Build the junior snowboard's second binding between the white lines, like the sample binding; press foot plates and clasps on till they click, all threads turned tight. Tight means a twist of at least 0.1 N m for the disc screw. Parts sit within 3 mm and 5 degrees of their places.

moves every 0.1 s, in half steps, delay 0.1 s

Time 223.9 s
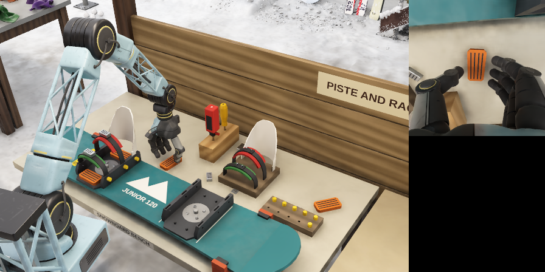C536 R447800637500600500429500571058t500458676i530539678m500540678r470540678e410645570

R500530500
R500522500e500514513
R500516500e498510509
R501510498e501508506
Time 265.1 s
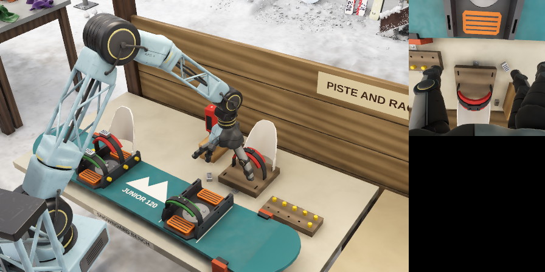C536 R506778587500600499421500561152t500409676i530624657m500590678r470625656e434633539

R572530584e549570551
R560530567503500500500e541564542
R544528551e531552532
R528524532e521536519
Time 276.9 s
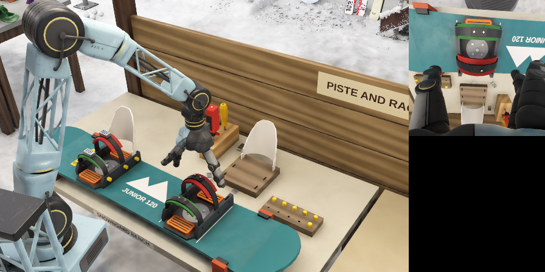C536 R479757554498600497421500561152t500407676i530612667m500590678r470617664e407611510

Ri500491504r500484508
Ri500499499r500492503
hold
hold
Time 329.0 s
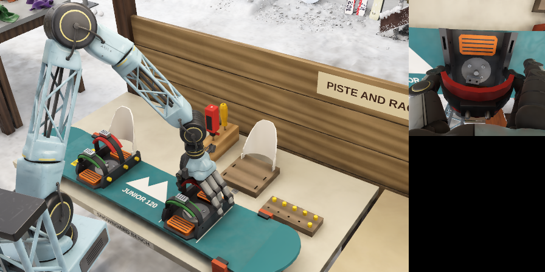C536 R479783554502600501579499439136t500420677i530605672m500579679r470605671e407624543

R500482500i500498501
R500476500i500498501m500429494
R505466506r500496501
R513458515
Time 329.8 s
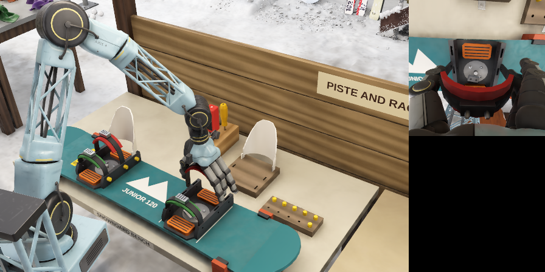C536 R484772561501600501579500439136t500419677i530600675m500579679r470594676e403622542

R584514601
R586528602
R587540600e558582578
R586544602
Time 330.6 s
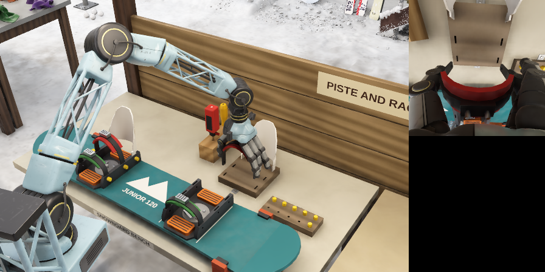C536 R517783600499600499579500439136t500419677i530600675m500579679r470594676e424653570

R530526533
R515518519
R507510508
R502506501
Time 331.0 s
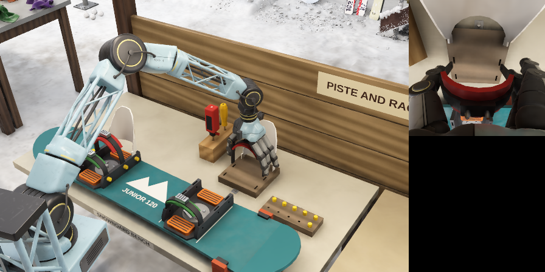C536 R524789609500600499579500439136t500419677i530600675m500579679r470594676e430662574

R501502498
hold
hold
hold
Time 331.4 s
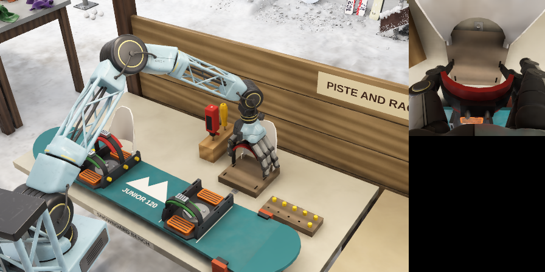C536 R524790609500600500579500439136t500419677i530600675m500579679r470594676e431663575

R500504500
R500508500501500498500
R501514498
R501514498
R500514500
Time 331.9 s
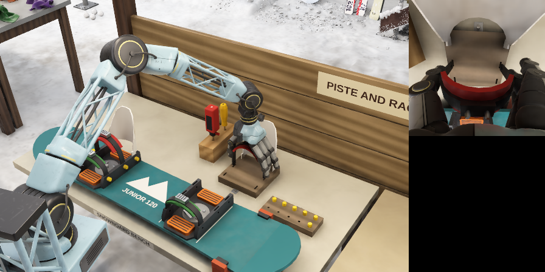C536 R524791609501600500579500439136t500419677i530600675m500579679r470594676e431663575

R499512502
R497510500
R500512500
hold
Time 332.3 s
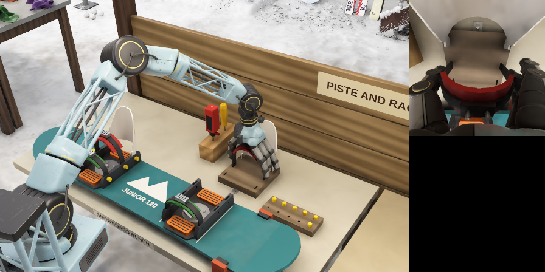C536 R525793609501600501579499439136t500419677i530600675m500579679r470594676e431664575

hold
R500508500
R499504502
R499496502
R500490500
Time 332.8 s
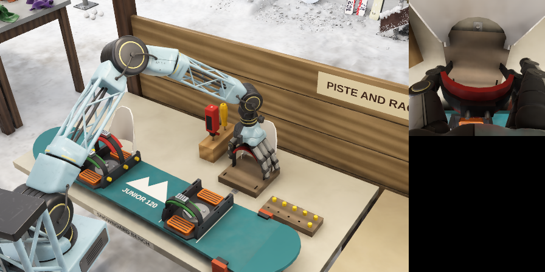C536 R525793609501600500579499439136t500419677i530600675m500579679r470594676e431664575

R500488500
R498488499
hold
hold
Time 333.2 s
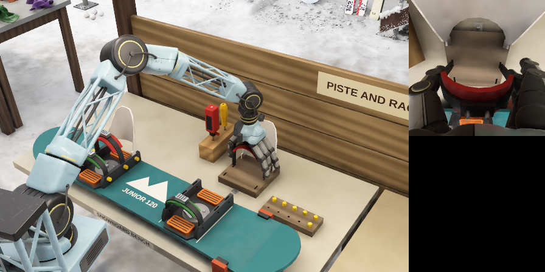C536 R524791609501600501579500439136t500419677i530600675m500579679r470594676e431663574

hold
R500502500
R500506500502498501500
R501510498
R501510498
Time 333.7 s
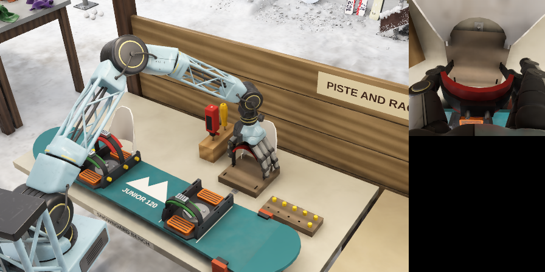C536 R524792609500600501579500439136t500419677i530600675m500579679r470594676e431663574

R500508500
R499506502
hold
hold
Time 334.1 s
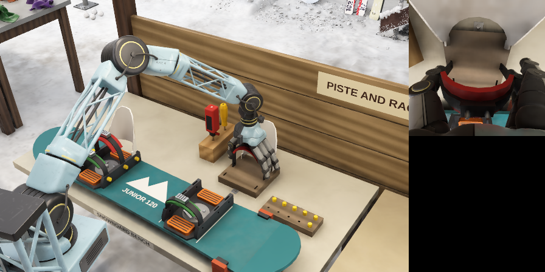C536 R525793609501600501579500439136t500419677i530600675m500579679r470594676e432663575

R500502500
R500496500
R500490500
R500484500
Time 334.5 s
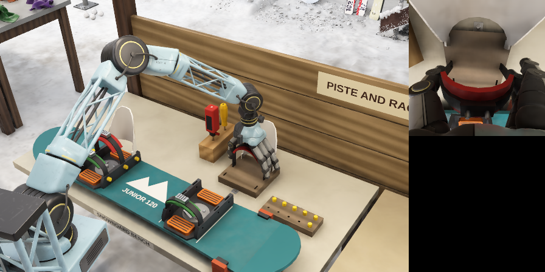C536 R525792609501600501579500439136t500419677i530600675m500579679r470594676e431663575

R500484500
R500490500
R500496500
hold
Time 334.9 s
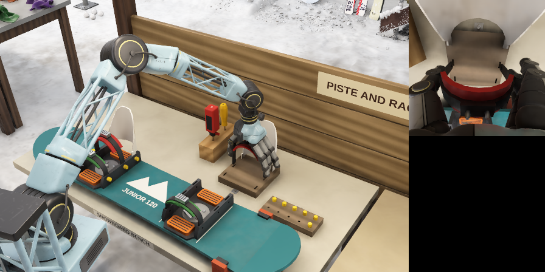C536 R525790609500600501580500439136t500419677i530600675m500579679r470594676e431662574

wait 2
R497502500
R497506500498500499500
R497512500
R497514500
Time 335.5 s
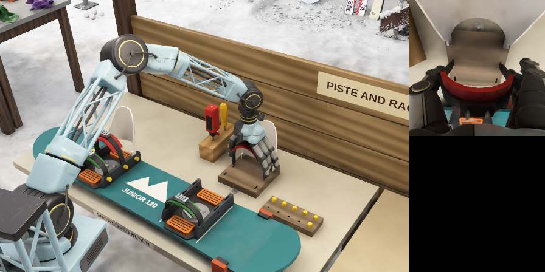C536 R524790609500600501580500439136t500419677i530600675m500579679r470594676e431662574

R497512500
R500508500
R500506500
R500508500
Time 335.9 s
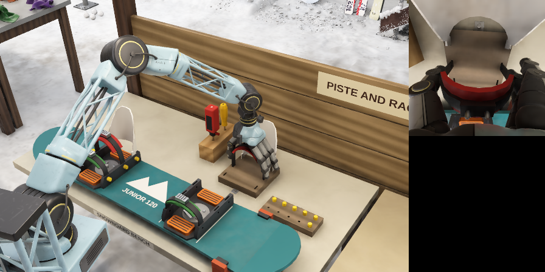C536 R524793609501600500579499439136t500419677i530600675m500579679r470594676e431663575

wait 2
R500504500
R500500500
R500492500
R500486500
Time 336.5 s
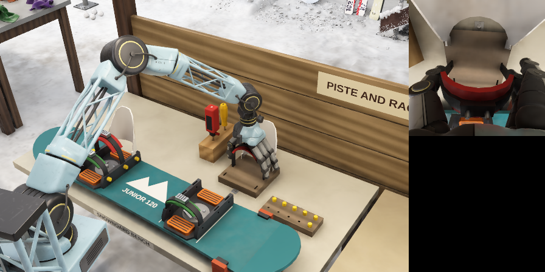C536 R524793609501600500579499439136t500419677i530600675m500579679r470594676e431663575

R500484500
R500490500
R500496500
R500498500
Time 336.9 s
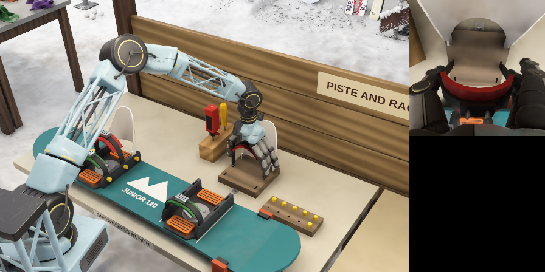C536 R524790609501600500580500439136t500419677i530600675m500579679r470594676e431662574

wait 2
R501502498
R504506498
R504510498
R504512498500502500500
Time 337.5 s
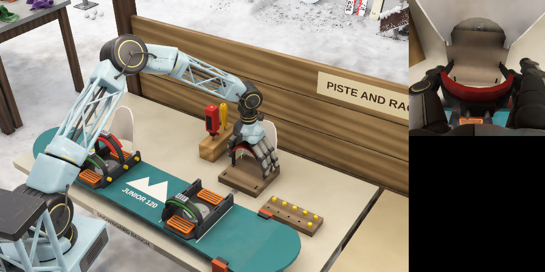C536 R524790609501600500580500439136t500419677i530600675m500579679r470594676e431662574

R501512498
R501510498
R500508500
hold
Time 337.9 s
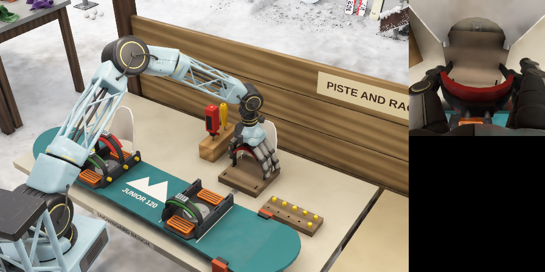C536 R525793609501600500579499439136t500419677i530600675m500579679r470594676e432664575

hold
R498504499
R498500499
R500494500
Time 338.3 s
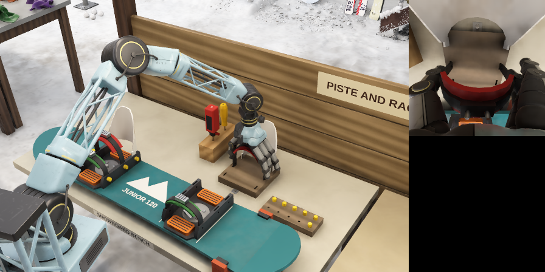C536 R525793609501600500579499439136t500419677i530600675m500579679r470594676e432664575

R500486500
R500484500
R500488500e493498502
hold
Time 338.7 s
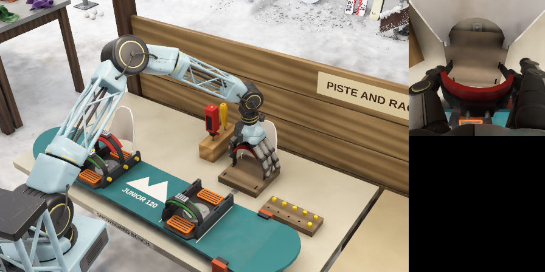C536 R525791609501600500579500439136t500419677i530600675m500579679r470594676e431663574

hold
hold
hold
hold
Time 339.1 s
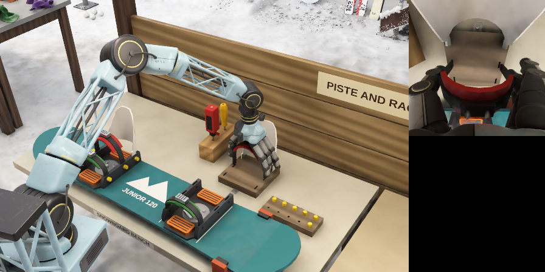C536 R525790609501600501579500439136t500419677i530600675m500579679r470594676e431663575

R498502499
R498506499
R497510500500498500500
R499508502
R499504502
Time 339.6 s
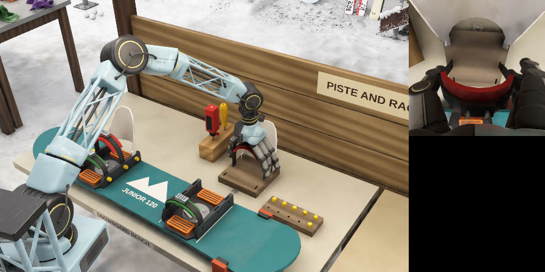C536 R525792609501600500579500439136t500419677i530600675m500579679r470594676e431663575

hold
hold
hold
R498502499
R497504500
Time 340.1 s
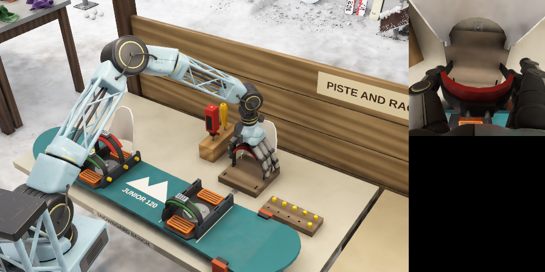C536 R525792609501600500580500439136t500419677i530600675m500579679r470594676e431664575

hold
R499502502
R499502502
hold
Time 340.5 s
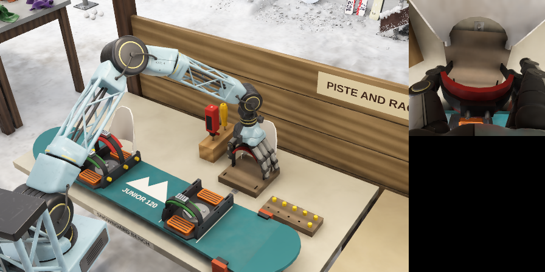C536 R524793609501600500580499439136t500419677i530600675m500579679r470594676e431664575

R497500500
hold
R499502502
hold
R499500502502500501500
hold
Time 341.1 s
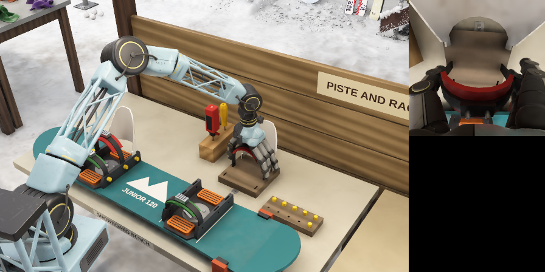C536 R524793609501600500579499439136t500419677i530600675m500579679r470594676e431664575

hold
R497504500
R500510500
R500520500
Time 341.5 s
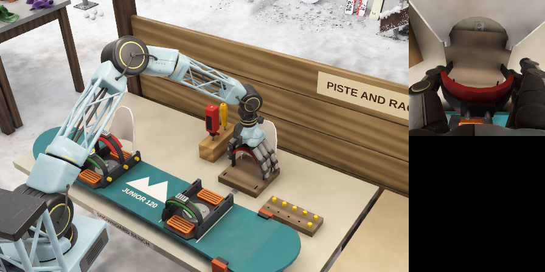C536 R524794609501600501579500439136t500419677i530600675m500579679r470594676e431664575

R500526500
R498522499
R498512499
hold
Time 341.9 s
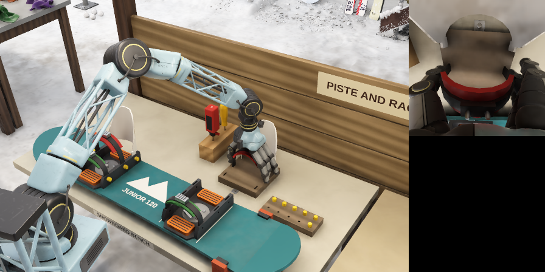C536 R524798609501600501579500439136t500419677i530600675m500579679r470594676e432666576

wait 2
R499500502t500522504m500463503
Rt500501500m500500501
Rt500499500m500501500
hold
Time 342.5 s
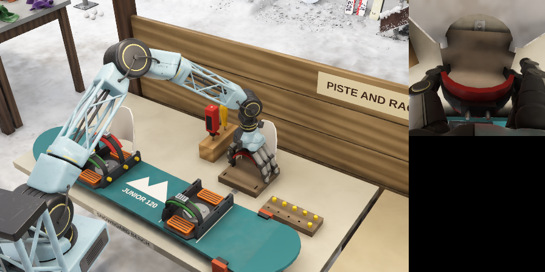C536 R524799609501600501579500439138t500419677i530600675m500580679r470594676e433666576

R501500498t500499500m500499500
Rt500498501i500502499m500499501r500502499
Rt500494500i500505497m500503501r500506498
Rt500490499i500514491m500509500r500518491
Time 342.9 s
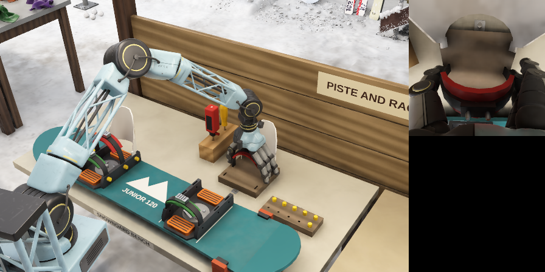C536 R524799609501600501579500439142t500417676i530600675m500582678r470594676e433666576

Rt500492499i500518488r500520489
Rm500504500r500518488
Ri500512491r500514489
Ri500507494m500499500r500510492
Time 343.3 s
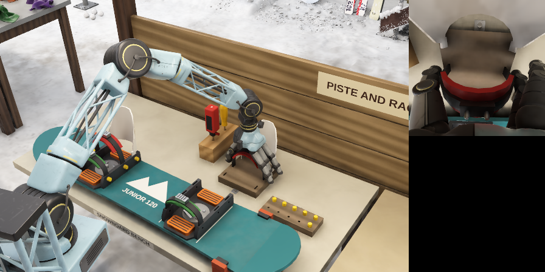C536 R524799609500600501579500439152t500408676i530614665m500591678r470612667e433666576

R500496500i500505495
R500490500r500504497
R500478500i500504496
R500464500i500505496m500501500
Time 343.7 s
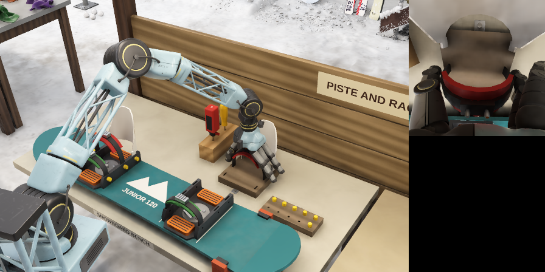C536 R524798609500600501579500439152t500407676i530620661m500590678r470624657e433666576

R500446500
R500432500i500505496
R500424500i500502498
R500424500
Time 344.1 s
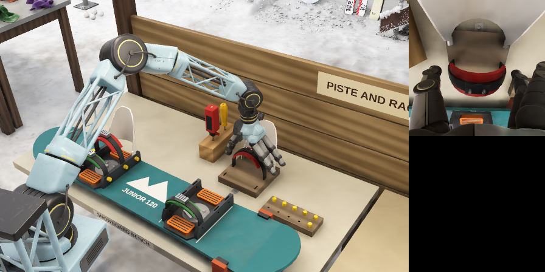C536 R524788609501600501579500439152t500407676i530624657m500591678r470625657e430661573

R500434500
R500448500i500502498
R500468500
R500484500
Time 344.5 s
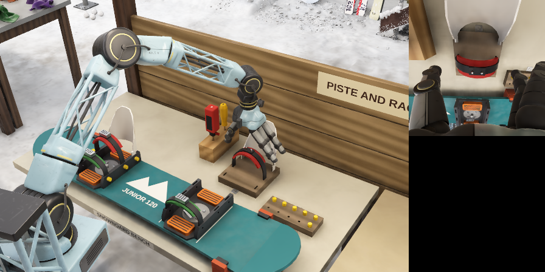C536 R524774609501600501579500439152t500407676i530623659m500591678r470625657e427655570

R500494500
hold
hold
hold
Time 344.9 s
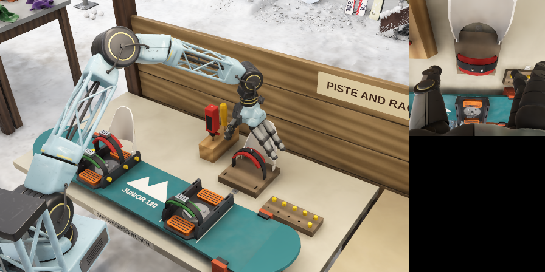C536 R524772609500600501579500439152t500407676i530623659m500591678r470625657e427654570

R493500492497500500500t500504500i500502498m500496500
R485500483496502502500t500507500m500493500
R473502469491504505500t500510500m500490500
R464504455485508509500t500511500m500490500e483498509
R451506439482510514500t500510500m500490500e480498510
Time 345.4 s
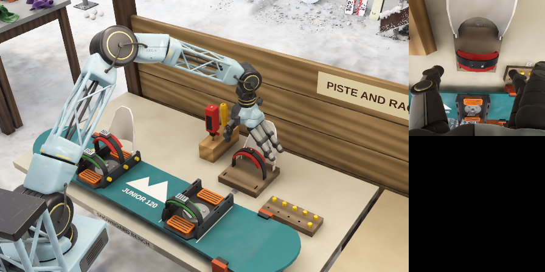C536 R521772606499600498579500438146t500414676i530622659m500584679r470625657e425653570

R441506432481510515500t500508500m500490500
R436506423479510517500t500507499m500490499
R434508421477512517500t500506499m500490499
R436510420475512519500t500506500m500490500
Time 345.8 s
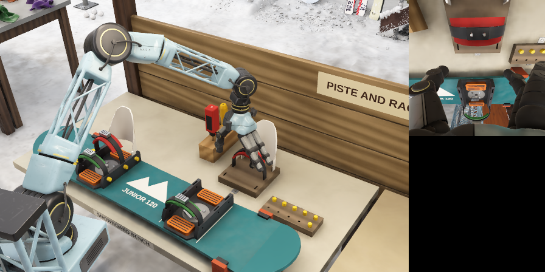C536 R510774592489598486574499433123t500424676i530622660m500571679r470625657e421651571

R436508423477512520500t500507500m500490500
R437508421478510521500t500508500m500489500
R437508421478510521500t500509500m500488500
R436508420478512521500t500509500m500488500
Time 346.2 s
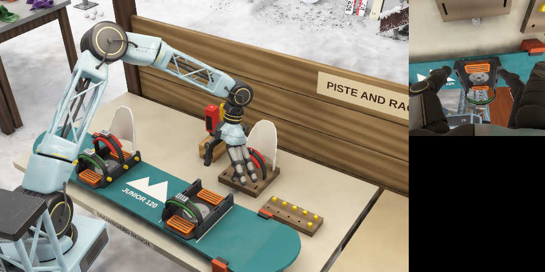C536 R497775576475593473569497427104t500432676i530622660m500559678r470625657e419650571

R434510421478512521500t500509500m500488500
R439516422481510521500t500509500m500488500e506516512
R444522429482508519500t500509500m500495500
R453528443487508517500t500509500m500495500
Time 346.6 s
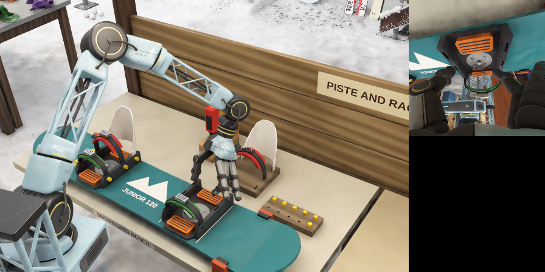C536 R484778560461584464563496423081t500441676i530622660m500545678r470625657e419651572

R465530457489506514500t500509500m500496500
R476530472493504509500t500510500
R487526485t500511500
R493516492t500509499i500501499m500485497r500498501
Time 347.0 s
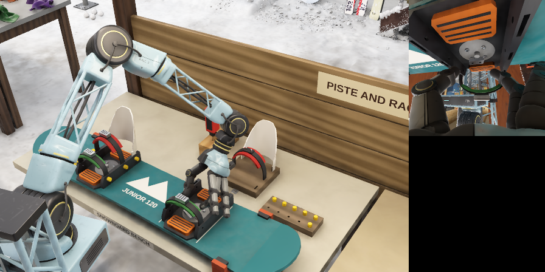C536 R476783550451577459560496420066t500451676i530622660m500540678r470625657e422655574

R498506496t500501500i500503497m500499500r500499500
R498502499t500501500m500502500r500500499
Rt500502500i500505496
Rt500502500
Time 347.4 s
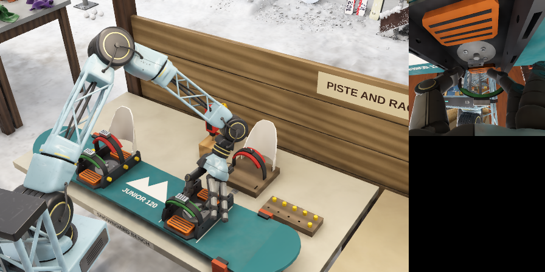C536 R475785549451577459560496420055t500457676i530621660m500535678r470623658e422657575

Rt500502500i500503497r500501500
Rr500500501
R500494500500498500500r500500501
R499490502500492500500
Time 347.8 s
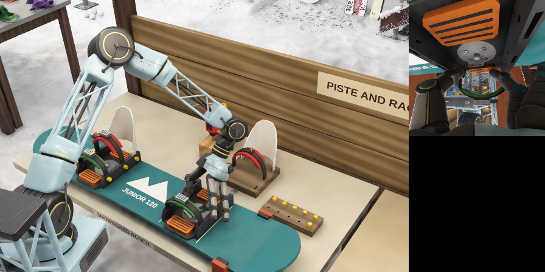C536 R475786549451577459560496420056t500459676i530625657m500538678r470625656e422657575

R498484503500484500500
R495482504500474500500
R493490502500468500500
R493502502499466502500
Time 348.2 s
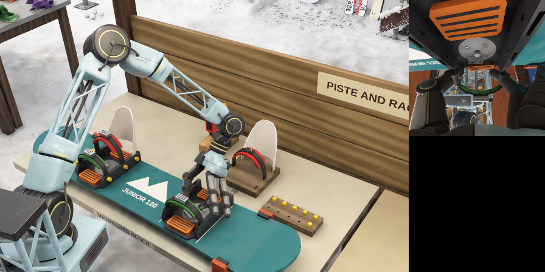C536 R475783549454577455566496425056t500459676i530625657m500538678r470624658e419654574

R494512501499474502500r500501499
R494514501500482500500
R496512499501490498500
R497508500
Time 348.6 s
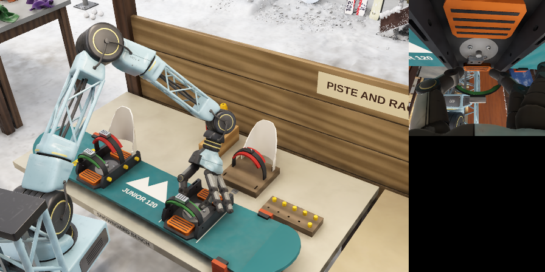C536 R474784550464576447581497441056t500459676i530625657m500538678r470624658e414654576

hold
hold
hold
R500500497500504500500
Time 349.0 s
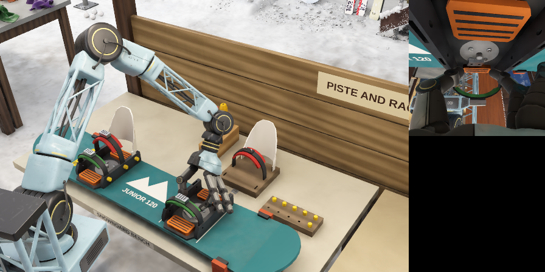C536 R473785550466577446582496443056t500459676i530625657m500538678r470623658e413654576

R501502496502512501500
R502504494503522502500
R502508494504528501500
R502510494506532502500r500502498
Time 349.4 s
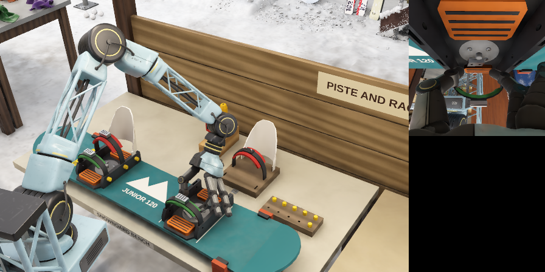C536 R473786549460577451575498434056t500459676i530625657m500538678r470623658e416654576

R501510493507534501500
R500514490506528499500
R495518491503520500500
R492522494502510501500
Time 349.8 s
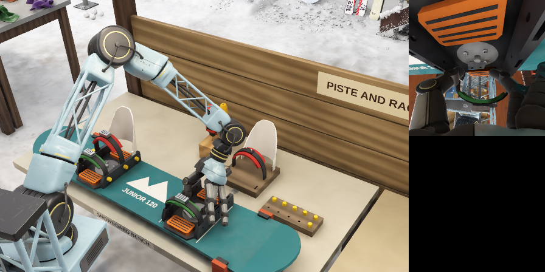C536 R473789548451579463560500420056t500459676i530625657m500538678r470623659e423655573

R492522494
R495518494
R496516495
R498514496m500505501
